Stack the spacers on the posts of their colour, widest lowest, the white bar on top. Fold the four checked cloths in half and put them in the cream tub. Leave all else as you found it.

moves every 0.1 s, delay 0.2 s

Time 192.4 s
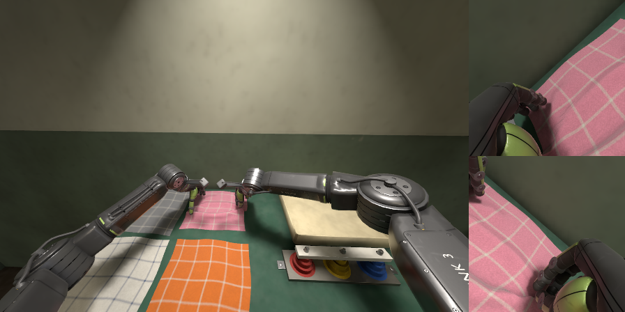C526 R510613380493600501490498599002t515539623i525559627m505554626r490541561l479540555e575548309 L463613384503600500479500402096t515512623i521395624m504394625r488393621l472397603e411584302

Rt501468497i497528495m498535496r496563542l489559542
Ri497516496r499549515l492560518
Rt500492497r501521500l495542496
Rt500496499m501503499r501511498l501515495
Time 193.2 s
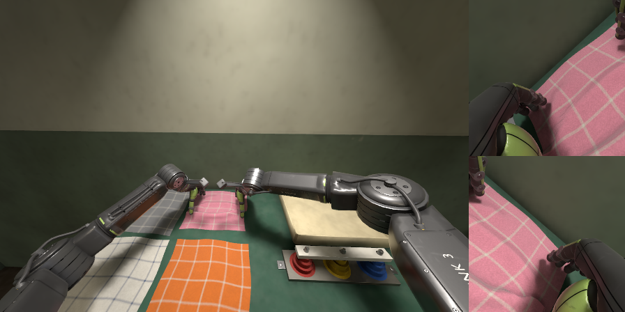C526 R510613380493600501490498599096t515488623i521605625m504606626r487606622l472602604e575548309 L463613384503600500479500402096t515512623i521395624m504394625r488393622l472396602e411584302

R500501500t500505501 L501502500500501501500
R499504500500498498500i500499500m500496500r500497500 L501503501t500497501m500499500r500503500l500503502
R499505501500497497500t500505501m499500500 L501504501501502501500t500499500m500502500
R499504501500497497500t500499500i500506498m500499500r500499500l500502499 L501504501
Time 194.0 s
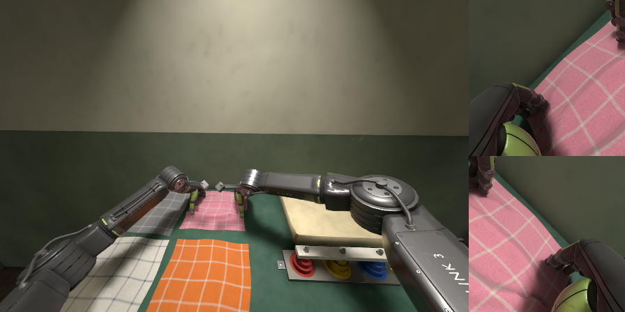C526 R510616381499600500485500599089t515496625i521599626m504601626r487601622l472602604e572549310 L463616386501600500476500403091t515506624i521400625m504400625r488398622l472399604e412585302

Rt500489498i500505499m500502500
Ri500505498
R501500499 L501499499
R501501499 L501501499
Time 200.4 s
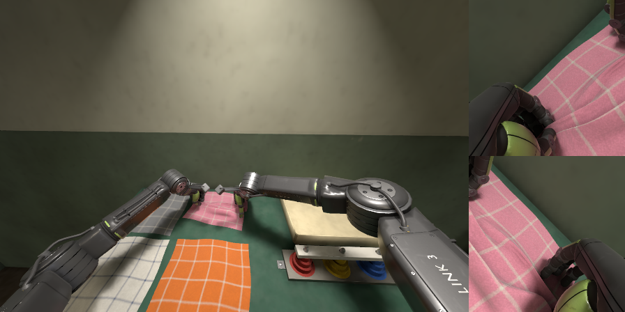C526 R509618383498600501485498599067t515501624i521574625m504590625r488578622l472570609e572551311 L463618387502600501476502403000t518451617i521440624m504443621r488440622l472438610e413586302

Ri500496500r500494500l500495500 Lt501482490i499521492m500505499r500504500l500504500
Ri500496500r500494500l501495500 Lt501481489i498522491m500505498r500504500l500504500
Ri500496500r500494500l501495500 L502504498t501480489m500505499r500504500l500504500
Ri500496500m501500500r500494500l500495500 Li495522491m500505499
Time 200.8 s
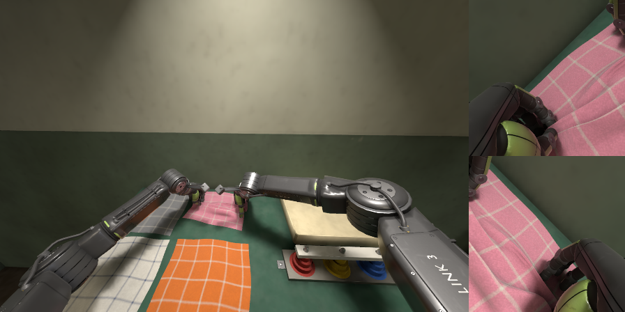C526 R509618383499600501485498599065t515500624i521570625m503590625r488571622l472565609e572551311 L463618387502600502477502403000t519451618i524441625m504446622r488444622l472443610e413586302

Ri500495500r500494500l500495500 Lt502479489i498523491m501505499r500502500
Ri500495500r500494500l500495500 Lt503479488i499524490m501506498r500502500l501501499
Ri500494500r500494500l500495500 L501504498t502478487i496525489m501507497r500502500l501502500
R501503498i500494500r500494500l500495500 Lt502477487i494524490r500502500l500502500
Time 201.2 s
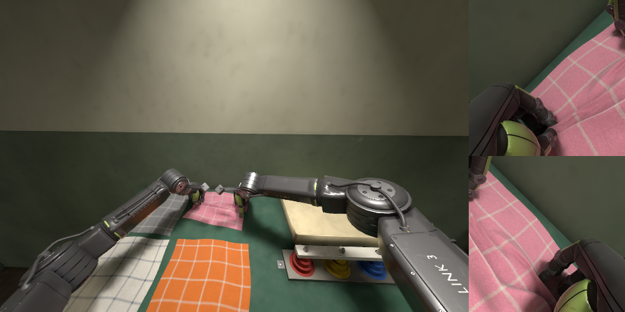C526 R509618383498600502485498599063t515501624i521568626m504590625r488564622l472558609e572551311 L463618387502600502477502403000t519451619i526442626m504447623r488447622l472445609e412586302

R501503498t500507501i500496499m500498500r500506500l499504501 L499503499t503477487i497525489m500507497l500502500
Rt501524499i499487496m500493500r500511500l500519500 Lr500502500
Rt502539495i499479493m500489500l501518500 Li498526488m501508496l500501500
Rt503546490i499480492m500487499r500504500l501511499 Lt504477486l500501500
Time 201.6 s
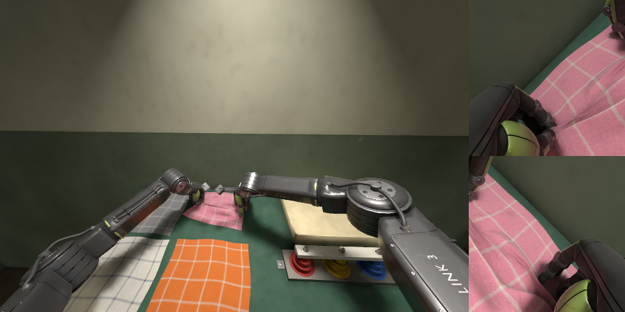C526 R509618383498600502485498599056t515504624i521563625m504588625r488566622l471561610e572551311 L464618387502600501476502403000t516450619i522441626m504447624r488449622l472448609e413586302

Rt504542488i499482494m500486498r500495500l501497499 L499504499i497527488m501509496
Rt503524490i499485496m500485498r500489500l500490500
R501502498i500482495m500487498r500489499l500489500 Lt503476486
Rt504525489i501480493m500491499r500490499l500490500 Lr500501500l500501500
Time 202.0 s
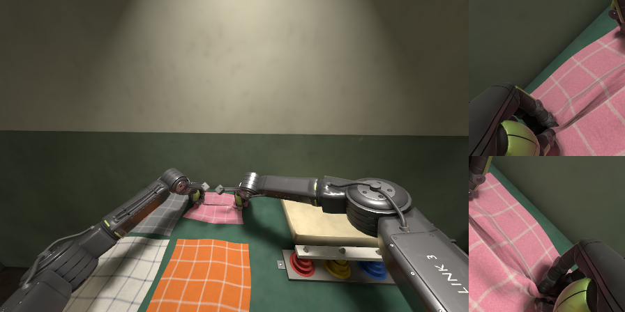C526 R509618382498600502484498599010t515535621i518549622m504571623r488565622l472567609e572551311 L464618387502600501476502403000t516450619i523441627m504447624r488451622l472449609e413586302

R502503499t505526488i498478490m500493499r500492500l500492500
Rt506526488m500493499r500493500l500493500 L499504498i497527488
Rt507527487r500493500l500494500 Lt504475485m501510496l500501500
Rt507528487m500494499r500494499l500495500
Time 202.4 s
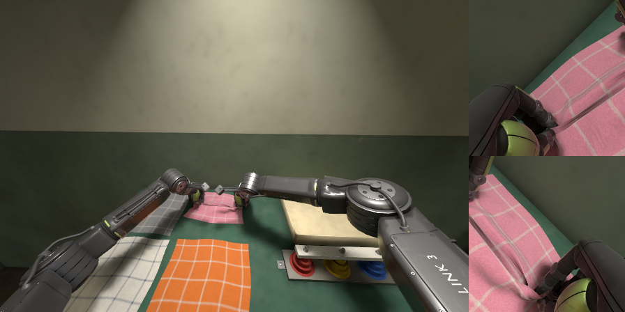C526 R509618383498600502484498599001t512538621i521546624m504561622r487555622l472556609e572551311 L464618387502600501476502403000t516450620i522441627m504447624r488451622l472449609e412586302

Rr500494499l500496500 Li497528487m501510495r500501500
Rt508528486m500494498l501497500
Rt508528486m500494498r501496499
hold
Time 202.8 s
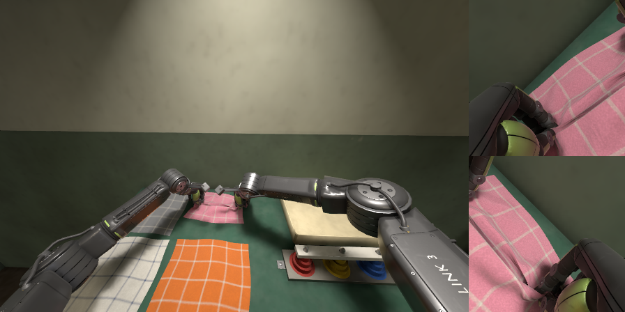C526 R509618382498600502484498599000t511540621i521547625m504559623r487550622l472550609e572551311 L464618387502600501476502403000t516450620i522442627m504447625r488452622l472450609e412586302

Rl500499500
Rt508528485m500494498
R502501500i497478488 L499502498
R502499500 L499500498
R502496499 L499498499
R501493499t508529485 L499495498
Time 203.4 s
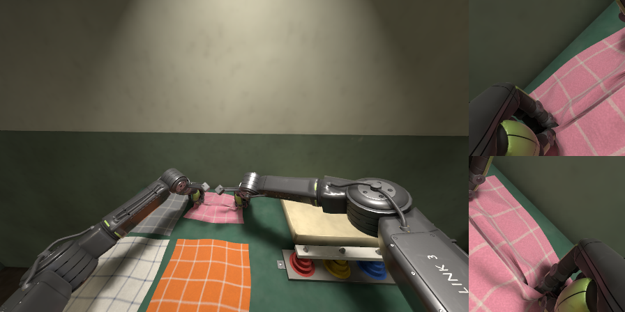C526 R509618382498600502484498599000t511541621i521547625m504558623r488549622l472549609e572551310 L464617386502600501476501403000t516450620i523441627m504447625r488452622l472450609e412586302

R501491499 L500491498
R501490499m501494497 L500489499
R501488499 L501489499
R501487499 L501489499
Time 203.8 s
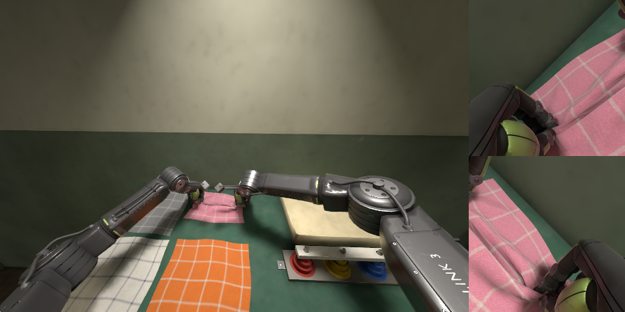C526 R509615382498600502484498599000t511541621i521548625m504558623r488549622l472549609e572549310 L463615386501600500476501403000t516450620i523442627m504447625r488452622l472450609e412585302

R501487499 L501488499
R501488499 L501488499
R501489499 L501488499
R501489499 L501489500
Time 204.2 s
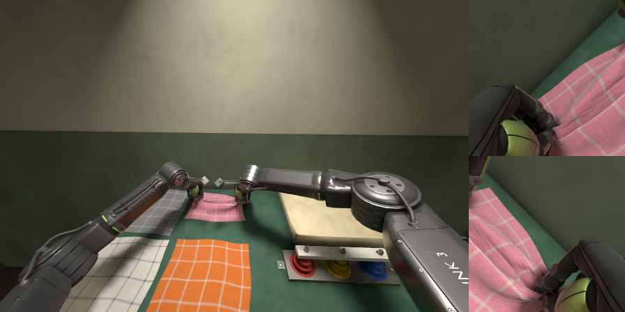C526 R509610382498600502484498599000t511542620i521548625m504558623r488549622l472549609e573546310 L463610386501600500476501403000t516450620i523442627m504447625r488452622l472450609e412583303

R500491499 L500492499
L500496499
hold
hold
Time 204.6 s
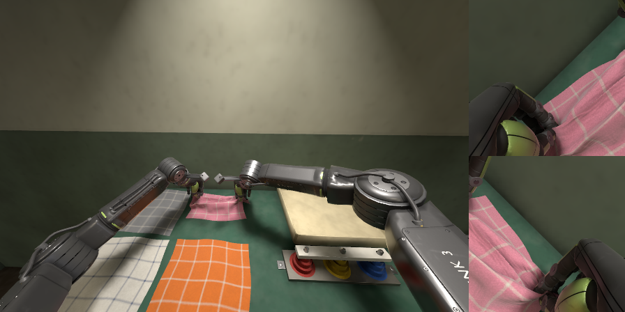C526 R509607382498600502484498599000t511542620i521548625m504558623r488549622l472549609e573545309 L463608386501600500476501403000t516450620i523442627m504447625r488452622l472450609e413582304

hold
R501499498
hold
R501497499 L501496499
R501493499 L501493499
R501488499 L500488498
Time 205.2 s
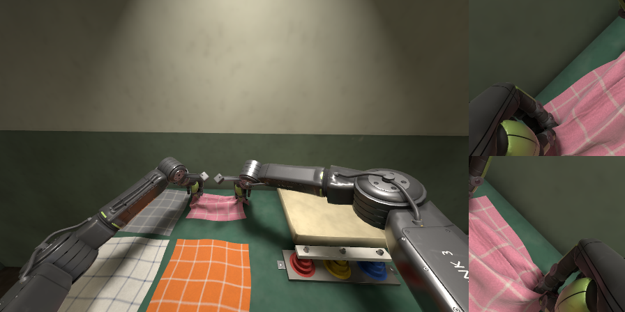C526 R509607382498600502484498599000t511542620i521548625m504558623r488549622l472549609e573545309 L463608386501600500476501403000t516450620i523442627m504447625r488452622l472450609e413581304

R501485499 L500485498
R501482499 L500482498
R502480499 L501480498
R502480499 L501478499
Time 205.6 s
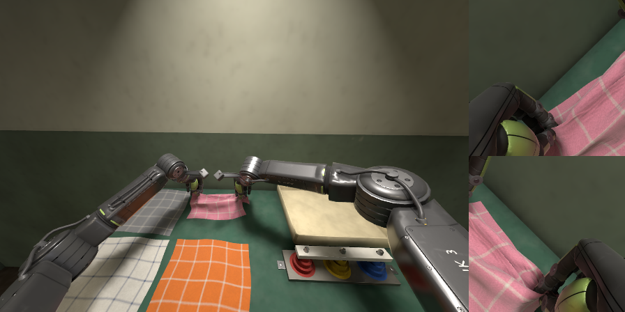C526 R509602382498600502484498599000t511542620i521548625m504558623r488549622l472549609e573542309 L463603386501600500476501403000t516450620i523442627m504447625r488452622l472450609e413579304

R501479499 L500478498
R501478500 L500478498
R501478499 L500479498
R501479499 L501479498
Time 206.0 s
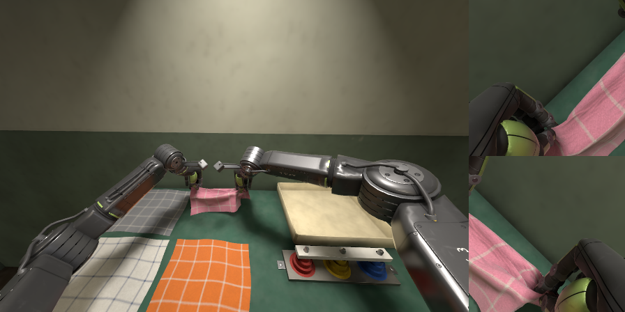C526 R509594382498600502484498599000t511542620i521548625m504558623r488549622l472549609e573538308 L463594385501600500476501403000t516450620i523442627m504447625r488452622l472450609e413575306

R501481499 L501480498
R501484499 L501483499
R501487499 L501487499
R501491499 L501490498
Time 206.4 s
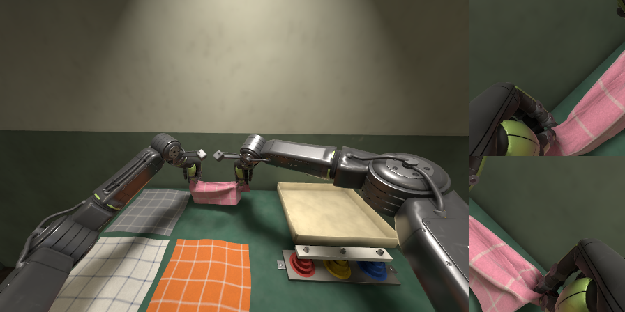C526 R510586382498600502484498599000t511542620i521548625m504558623r488549622l472549609e573535307 L463586385502600500476501403000t516450620i523442627m504447625r488452622l472450609e414571308

R501495499
L500498499
hold
hold
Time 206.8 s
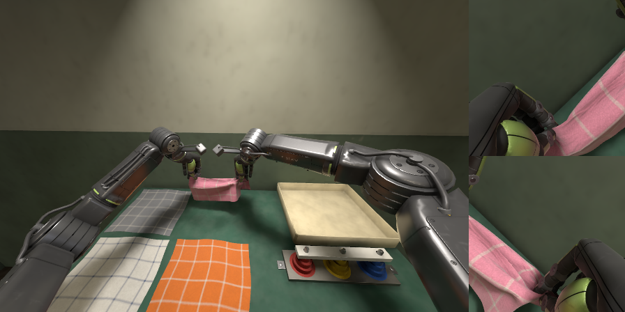C526 R510583382498600502484498599000t511542620i521548625m504558623r488549622l472549609e573534307 L463583385502600500476501403000t516450620i523442627m504447625r488452622l472450609e415570308

hold
hold
hold
hold
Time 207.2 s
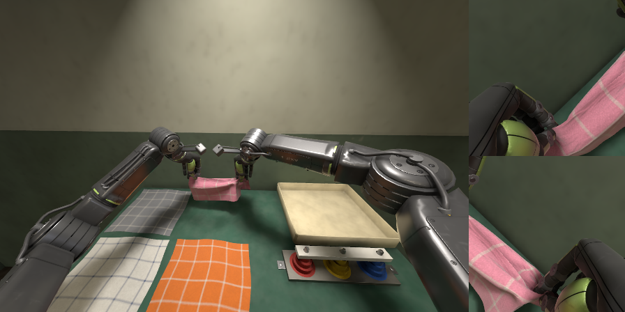C526 R510583382498600502484498599000t511542620i521548625m504558623r488549622l472549609e573534307 L463583385501600500476501403000t516450620i523442627m504447625r488452622l472450609e415570308

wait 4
R503494498 L502494498
R505489497 L504489497
R509487495 L509487494
R514489492 L514489492
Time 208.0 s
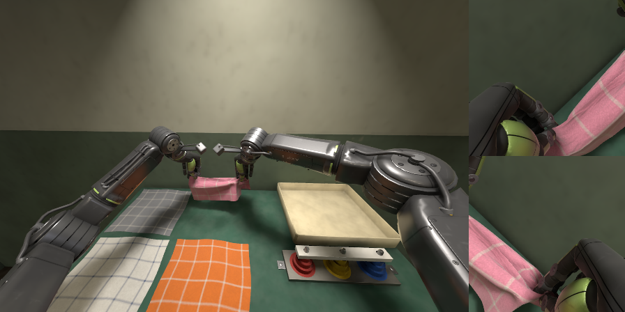C526 R511581382498600502485498599000t511542620i521548625m504558623r488549622l472549609e574533306 L464581384501600500476501403000t516450620i523442627m504447625r488452622l472450609e415569308

R519492490 L519492490e507495504
R522494489 L522494488e507495504
R524496487 L524496487
R526497486 L525497486
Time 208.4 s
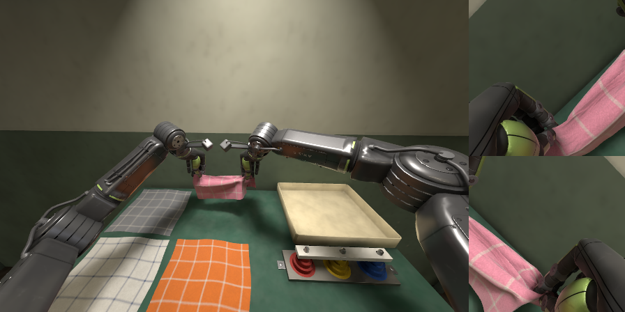C526 R517577378498600502484498599000t511542620i521548625m504558623r488549622l472549609e581531304 L471578381501600500476501403000t516450620i523442627m504447625r488452622l472450609e417567310

R527497486 L527497485
R528497486 L528497485
R528498485 L528497485
R528498485 L528498484
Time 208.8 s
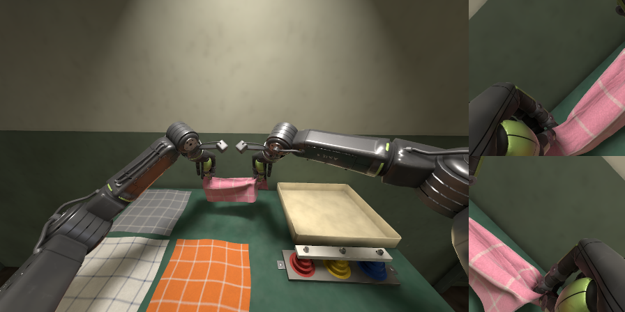C526 R529577373498600502484498599000t511542620i521548625m504558623r488549622l472549609e593530298 L482577375501600501476501403000t516450620i523442627m504447625r488452622l472450609e422567312

R528497485e524499484 L528498484
R528497486e523499483 L527498485
R527497486 L526497486
R525498486 L525498486
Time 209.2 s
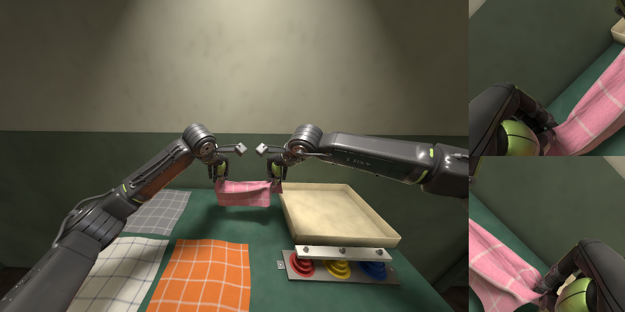C526 R541576366498600502484497599000t511542620i521548625m504558623r488549622l472549609e604530291 L494576369501600501476501403000t516450620i523442627m504447625r488452622l472450609e429567314

R523498487 L523498486
R522498488 L521498487
R520497489 L519498489
R517497491 L517498490e508491502
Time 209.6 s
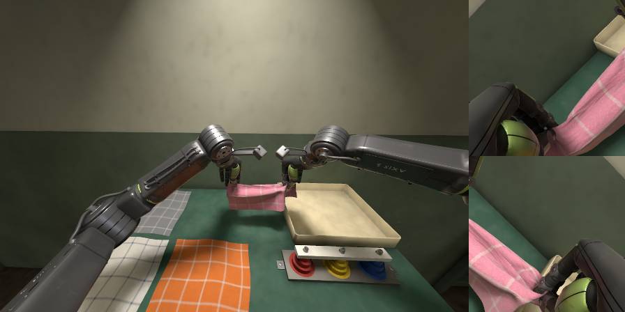C526 R551576361498600502484498599000t511542620i521548625m504558623r488549622l472549609e612532284 L505576363501600500476501403000t516450620i523442627m504447625r488452622l472450609e436566315

R513498492 L513498492e505488502
R510499493 L509498494e503492501
R505499496 L505499496e504495501
hold
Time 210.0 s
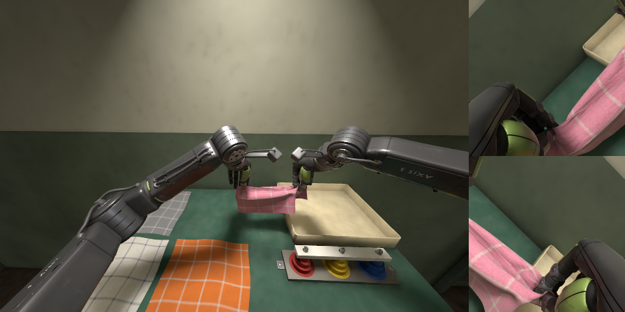C526 R558575358498600502484498599000t511542620i521548625m504558623r488549622l472549609e617533279 L511575360501600500476501403000t516450620i523442627m504447625r488452622l472450609e439563316

R499499499
hold
hold
hold
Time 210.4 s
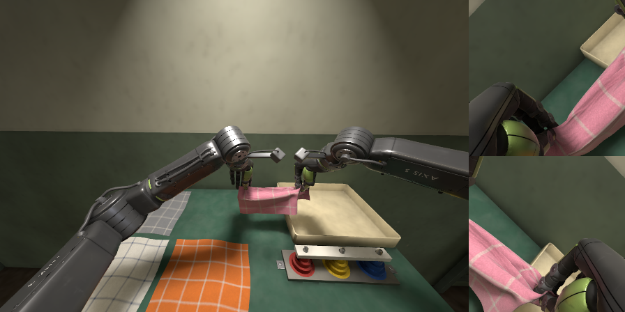C526 R558575357498600502484498599000t511542620i521548625m504558623r488549622l472549609e617533279 L512576360501600500476501403000t516450620i523442627m504447625r488452622l472450609e439562316

L498499498
R498498499 L497499499
hold
hold
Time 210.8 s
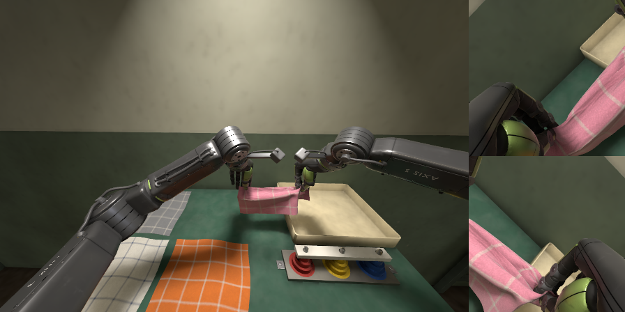C526 R558575357498600502484498599000t511542620i521548625m504558623r488549622l472549609e617533279 L512576360501600500476501403000t516450620i523442627m504447625r488452622l472450609e439562316

R499499499
hold
hold
B500498500
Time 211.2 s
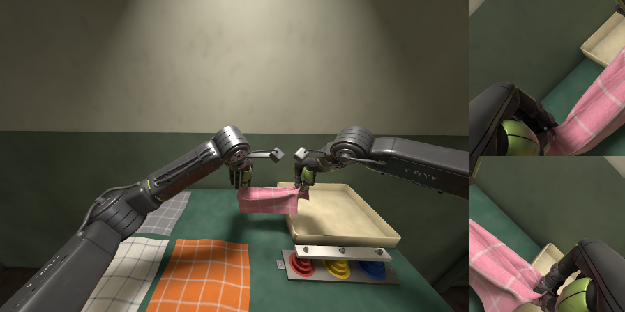C526 R558575357498600502484498599000t511542620i521548625m504558623r488549622l472549609e617533279 L511576360501600500476501403000t516450620i523442627m504447625r488452622l472450609e439562316

B500492500
B500481500
B500469500
B500459500
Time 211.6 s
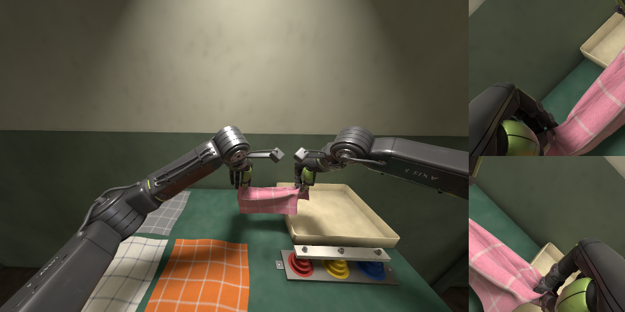C526 R558575357499600502484498599000t511542620i521548625m504558623r488549622l472549609e619533279 L512575360502600500476501403000t516450620i523442627m504447625r488452622l472450609e441562316

B500451500
B500446500
B500443500
B500442500
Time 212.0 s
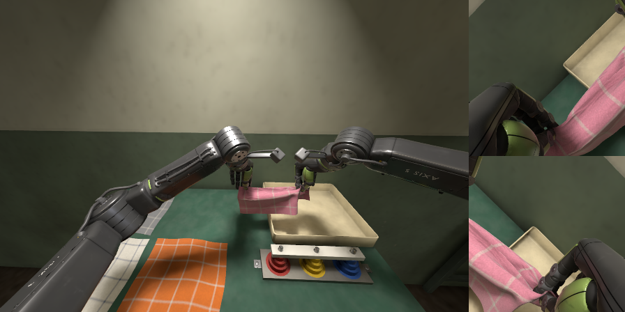C526 R558575357498600502484498599000t511542620i521548625m504558623r488549622l472549609e617533279 L512576360501600500476501403000t516450620i523442627m504447625r488452622l472450609e439562316

B500444500
B500448500
B500454500
B500462500
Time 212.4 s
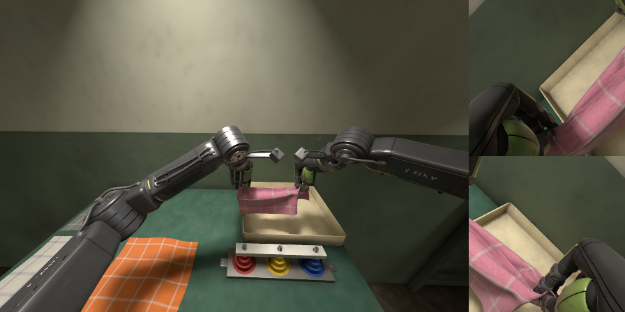C526 R558575357498600502484498599000t511542620i521548625m504558623r488549622l472549609e616533279 L511576360501600500476501403000t516450620i523442627m504447625r488452622l472450609e438562316

B500472500
B500483500
hold
hold
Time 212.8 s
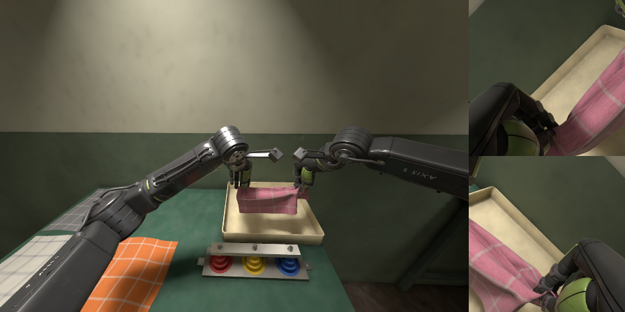C526 R557575358498600502484498599000t511542620i521548625m504558623r488549622l472549609e615533279 L510576360501600500476501403000t516450620i523442627m504447625r488452622l472450609e437562316

hold
hold
hold
hold
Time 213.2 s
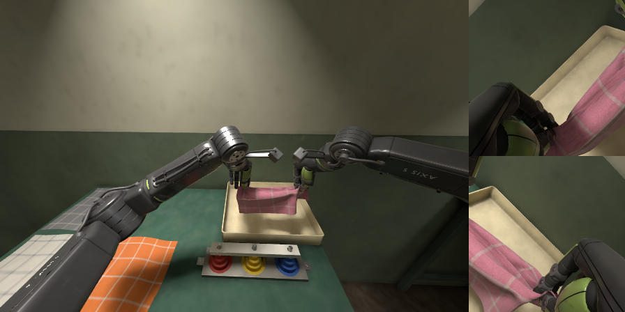C526 R558575357498600502484498599000t511542620i521548625m504558623r488549622l472549609e618533279 L511576360502600500476501403000t516450620i523442627m504447625r488452622l472450609e439562316

hold
hold
R498501499 L498501499
R499504498 L499504498e498498500
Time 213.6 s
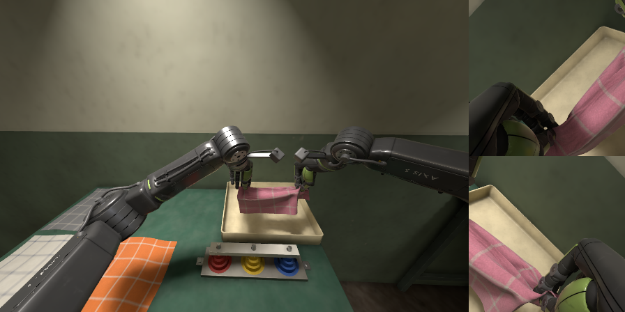C526 R558575357498600502484498599000t511542620i521548625m504558623r488549622l472549609e617533279 L511576360501600500476501403000t516450620i523442627m504447625r488452622l472450609e439562316

R500506498 L499506498e495495500
R500507498 L499507497e493498499
R500509498 L499508497e495502499
R499509498 L499509497
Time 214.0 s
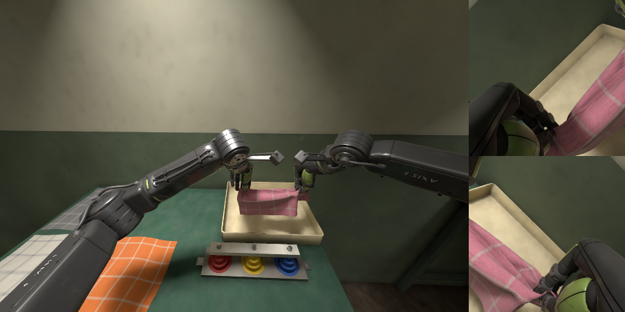C526 R558578357498600501484498599000t511542620i521548625m504558623r488549622l472549609e618534279 L511578359501600500476501403000t516450620i523442627m504447625r488452622l472450609e437561316

R500511497 L498511497
R500510498 L498510498
R499512498 L498512498
R499513498 L499513498
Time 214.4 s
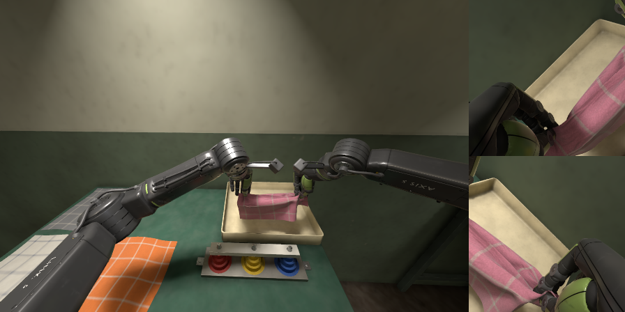C526 R558583357498600502484498599000t510542620i521548625m504558623r488549622l472549609e618536279 L511583359501600501477501403000t516450620i523442627m504447625r488452622l472450609e436564316

R500513498 L499513499
R500514499 L499513501
R499515501 L499513504
R499515503 L499513506
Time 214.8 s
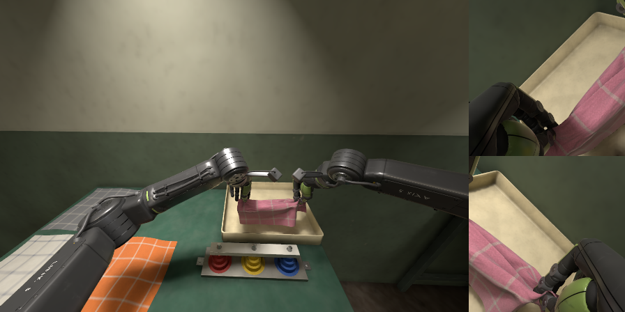C526 R558590356498600502484498599000t510542620i521548625m504558623r488549622l472549609e619539279 L511589359501600501476501403000t516450620i523442627m504447625r488452622l472450609e435568315

R499514506 L499513508
R499512509 L499511510
R500512510 L499510512
R500511512 L500510512
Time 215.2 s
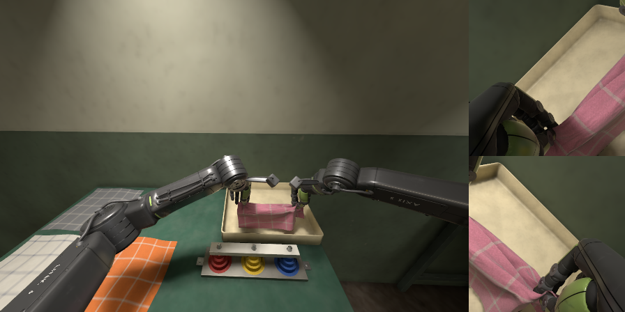C526 R558596359498600501484498599000t510543620i521548625m504558623r488549622l472549609e618542281 L511595363501600500477501403000t516450620i523442627m504447625r488452622l472450609e435570315

R500511513 L500510513
R500510513 L500509513
R500510513 L499509513
R499510514 L499508513
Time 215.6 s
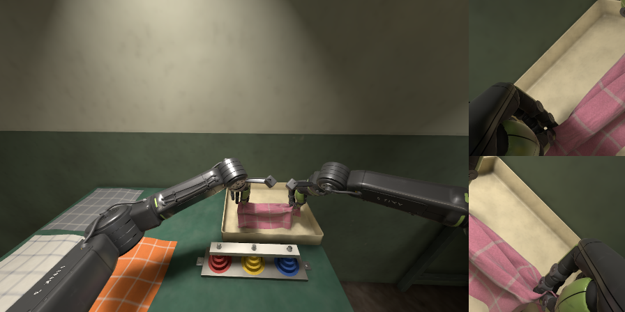C526 R559601365498600501484498599000t510543620i521547625m504558623r488549622l472549609e616544285 L512600369501600500476500403000t516450620i523442627m504447625r488452622l472450609e437572314

R499509514 L499508514
R500508514e491501509 L500508514
R500507515 L500508514
R499506515 L499507514
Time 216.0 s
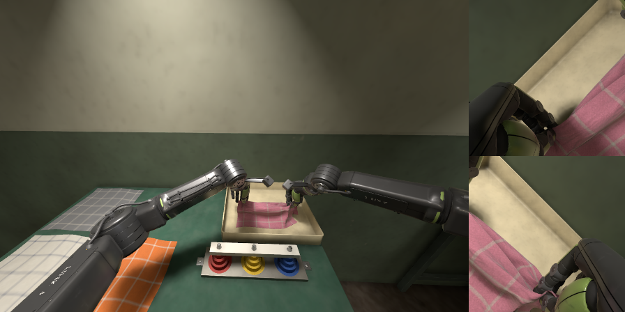C526 R559606371498600501484498599000t510543620i521547625m504558623r488549622l472549609e612546288 L512604375501600500476500403000t516450620i523442627m504447625r488452622l472450609e440573314

R499506514 L500507514
R500505514 L500506513
R500504514 L499506513
R499504513 L499505512
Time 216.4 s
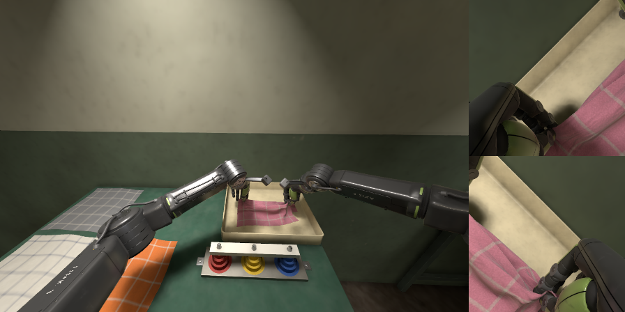C526 R560609378498600501484498599000t510543620i521547625m504558623r488549622l472549609e608547292 L512608381501600500476500403000t516450620i523442627m504447625r488452622l472450609e443574315

R499504513 L499505511
R499504513 L500505511
R500504512 L500505511
R500503510 L499504510
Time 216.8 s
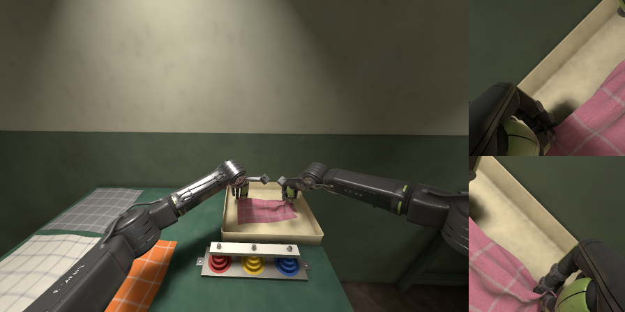C526 R560612384498600501484498599000t510543620i521547625m504558623r488549622l472549609e604550296 L512610387501600500476500403000t516450620i523442627m504447625r488452622l472450609e447574315

R500502510 L499504509
R499503509 L500503508
R499503508 L499503508
R499502507 L499502507
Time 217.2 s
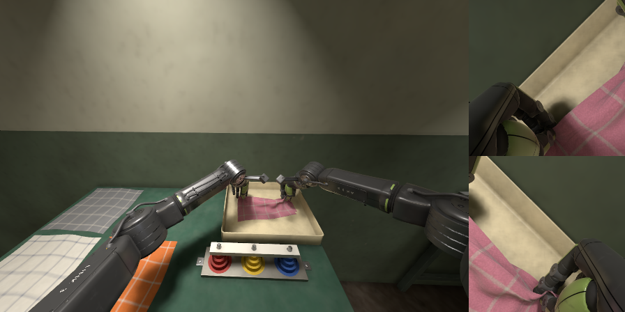C526 R560613389498600501484498599000t510543620i521547625m504558623r488549622l472549609e601552298 L513613391501600500476500403000t516450620i523442627m504447625r488452622l472450609e450573315

R499501506 L500502505
R499500505 L500501504
R499500502
L499499500
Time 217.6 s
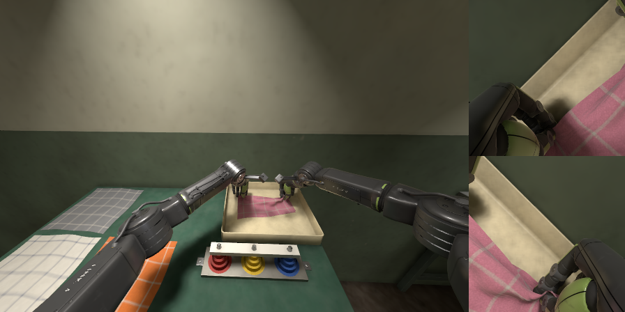C526 R560615392498600502484498599000t510543620i521547625m504558623r488549622l472549609e598553300 L513614394501600500476500403000t516450620i523442627m504447625r488452622l472450609e453573315

hold
hold
R500498500t509526487i497479488 L499498499i496527488
R500498501t507516493i498489494m500499499r499505501l498506501 L499498500t502487492i497518492m500503497r499494501l499494501
R499498501t505494502i500510500m500508501r499517501l497517501 L499498501t499511502i498498498m500489500r499484501l498486501
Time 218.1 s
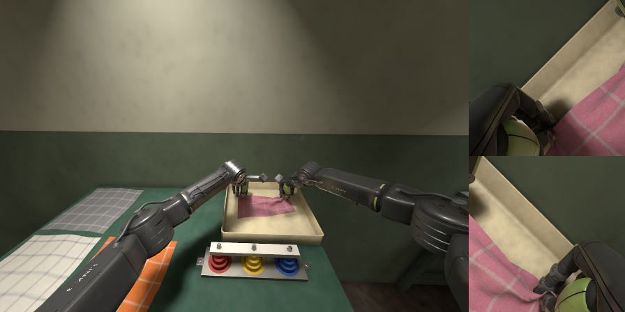C526 R560615393498600502484498599000t510543620i521547625m504558623r488549622l472549609e598553300 L513614395501600500476501403000t517450620i523442627m504447625r488452622l472450609e454573315

R499498501t505478504i501521501m500514501r500522501l499523500 L499498501t498529504i498483499m500484500r499476500l500477500
R499497501t507474505i503525501m500514502r500520499l502520499 L499498501t499533505i499484498m500484500r500481500l501480499
Rt503479503i502520500m500509501r501511498l502512499 L499497501t499525503m500486501r501492499
R499497500t501492501i500509500r500505499l502506499 L499497501t500509501i500496500m500493501r501494499l501494499
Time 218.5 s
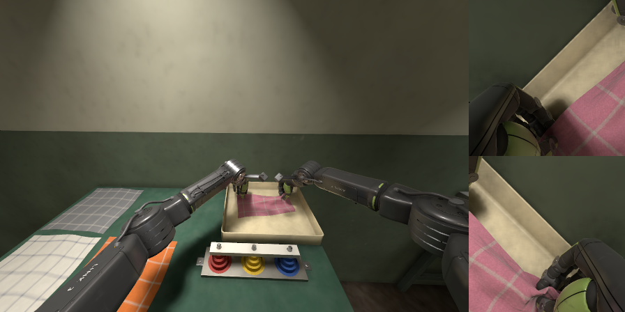C526 R560614394498600502485498599027t515526624i521566626m504571625r487570623l471571610e597553301 L513614395501600500476500403026t515472624i521429626m504433625r487431623l471429610e455572314

R499497501t500499500i500502500
R499498501r500501500 L499498500
R499499501i500499500 L499498501t500499500i500501500r500499500
R499498501 L499498501
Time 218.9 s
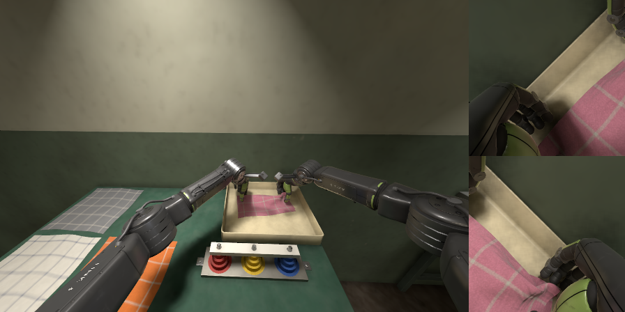C526 R560614394498600502485498599041t515519625i521575626m504575625r487575622l473576609e596553301 L513614396501600500476501403041t515481625i521425626m504426626r488425622l472423609e455572315

R499497500 L499498500
R499494500 L499495500
R499491499 L499491499
R499487499 L499488498
